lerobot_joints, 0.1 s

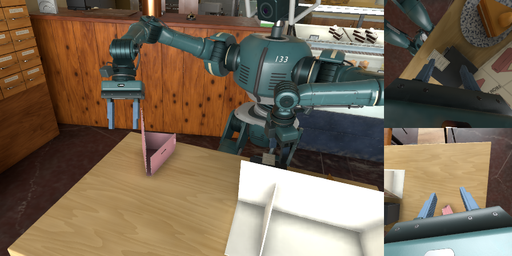R joints 117 39 -115 75 -65 58 0, 632 -209 229, 41 30 -86, 51 -86 -5, 56. L joints 110 43 -108 118 -70 86 -157, 352 163 128, -18 4 -98, 73 68 -11, 62. Torso joints 329. Base. Camera 1069 281 602, -73 -45 -51, -54 84 4
{"right_j1.pos": 116.9, "right_j2.pos": 39.1, "right_j3.pos": -115.4, "right_j4.pos": 75.0, "right_j5.pos": -65.2, "right_j6.pos": 57.8, "right_j7.pos": 0.0, "right_grip.pos": 51, "left_j1.pos": 110.1, "left_j2.pos": 43.5, "left_j3.pos": -107.8, "left_j4.pos": 118.0, "left_j5.pos": -69.6, "left_j6.pos": 85.8, "left_j7.pos": -157.3, "left_grip.pos": 56, "t1.pos": 328.7, "forward.pos": 0.0, "left.pos": 0.0, "turn_left.pos": 0.0}

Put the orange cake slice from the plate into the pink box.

{"right_j1.pos": 116.8, "right_j2.pos": 39.2, "right_j3.pos": -115.3, "right_j4.pos": 74.9, "right_j5.pos": -65.2, "right_j6.pos": 57.8, "right_j7.pos": -0.1, "right_grip.pos": 51, "left_j1.pos": 110.1, "left_j2.pos": 43.3, "left_j3.pos": -107.8, "left_j4.pos": 117.9, "left_j5.pos": -69.6, "left_j6.pos": 85.9, "left_j7.pos": -157.2, "left_grip.pos": 56, "t1.pos": 328.7, "forward.pos": -5.7, "left.pos": 21.6, "turn_left.pos": 1.0}
